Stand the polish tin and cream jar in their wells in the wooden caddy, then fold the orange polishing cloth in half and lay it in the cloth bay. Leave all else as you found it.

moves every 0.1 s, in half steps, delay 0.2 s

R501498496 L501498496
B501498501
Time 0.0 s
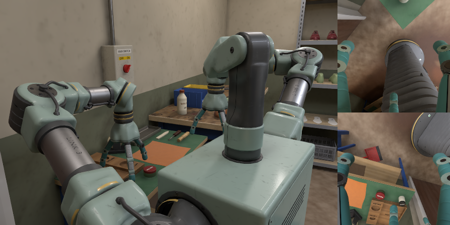C515 R542577475500600500436500423142t500418647i571541647m429541647e611515459 L465591437500600500564500577142t500582647i571459647m429459647e435528374

B503493502
B505486505
B508478507
B511471509
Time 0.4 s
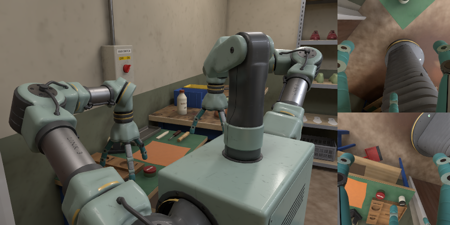C515 R542577476500600500436500423142t500418647i571541647m429541647e611515460 L466591438500600500564500577142t500582647i571459647m429459647e435528375

B514464511
R502498502 B516458514
B519453516
B521448517
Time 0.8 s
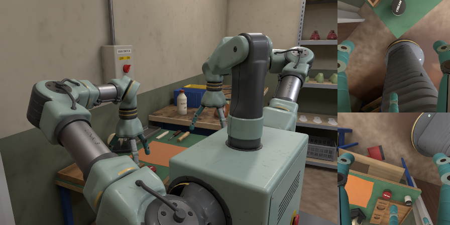C515 R543577490500600500438500421142t500418647i571541647m429541647e612515474 L468591450500600500561500579142t500582647i571459647m429459647e439528384

B522444518
B523441519
B524439520
B525436521
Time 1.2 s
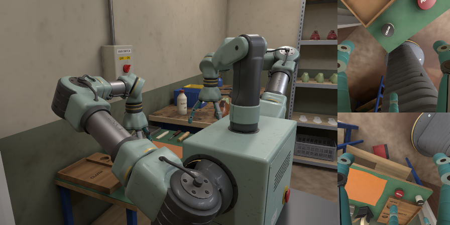C515 R543577513500600500443500418142t500418647i571541647m429541647e613515499 L470591469500600500557500582142t500582647i571459647m429459647e444528401

B526435522
B526435522
B525436521
B525438520
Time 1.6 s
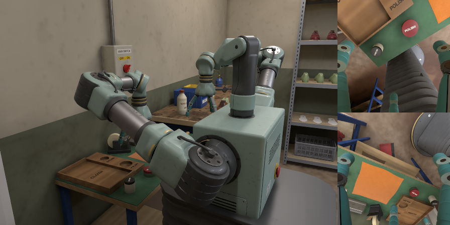C515 R541577541500600500448500415142t500418647i571541647m429541647e612515531 L471591493500600500552500586142t500582647i571459647m429459647e450528423

B524440520
B522443519
B520447517
B519452515
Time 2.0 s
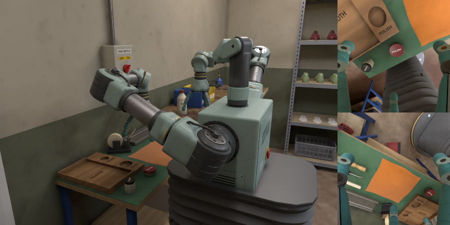C515 R538577568500600500453500412142t500418647i571541647m429541647e609515563 L471591515500600500547500588142t500582647i571459647m429459647e454528444

B517457514
B515463513
B512470510
B509477508
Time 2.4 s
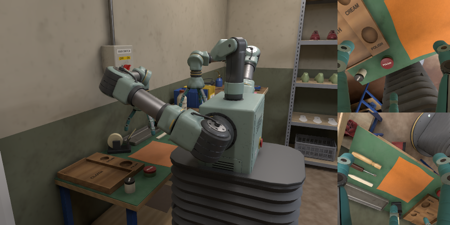C515 R535577588500600500457500410142t500418647i571541647m429541647e606514587 L470591533500600500543500590142t500582647i571459647m429459647e456528461

L501496494 B506484505
B503491503
hold
hold
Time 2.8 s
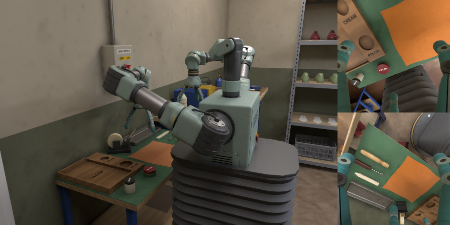C515 R533577597500600500459500409142t500418647i571541647m429541647e603514599 L470591540500600500541500591142t500582647i571459647m429459647e457528470

hold
hold
hold
hold
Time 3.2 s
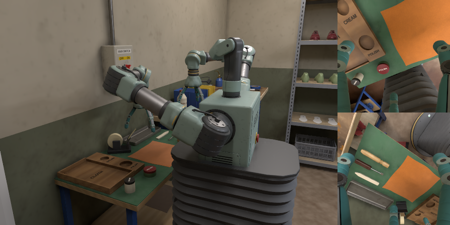C515 R533577597500600500459500409142t500418647i571541647m429541647e603514600 L469591540500600500541500591142t500582647i571459647m429459647e457528471

hold
hold
Rt500503500i497498500m503499500 L488504471502496500500t500497500i497502500m503502500
Rt500512500i490494500m510494500 L473510445502490502500t500488500i490506500m510506500
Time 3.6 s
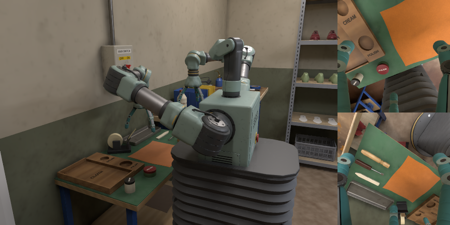C515 R533577598500600500459500409142t500418647i571541647m429541647e604515600 L470591541500600500541500591142t500582647i571459647m429459647e458528471

Ri490494500m510494500 L456518410503484503500t500488500i490506500m510506500
Rt500510499i491495499m509495499 L445524389503480505500t500490500i491505500m509505500
Rt500506499i491495499m509495499 L437528376505478505500t500494500i490505500m510505500
Rt500505500i490495500m510494500 L436528371505478505500t500495500i490505500m510505500
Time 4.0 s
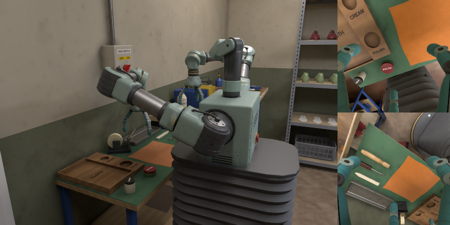C515 R533577597500600500459500409122t500431647i560534647m440534647e603515600 L464594529498600501534499594122t500569647i560465647m440465647e452529459

R502498498t500505500i489494500m510494500 L434528371505478505500t500495500i491506500m509506500
Rt500507500i489494500m511494500 L436528371503478505500t500494500i491506500m509506500
Rt500508500i490494500m510494500 L434528371503478505500t500493500i490506500m510506500
Rt500509500i491495500m509494500 L436528371505478505500t500492500i490505500m510506500
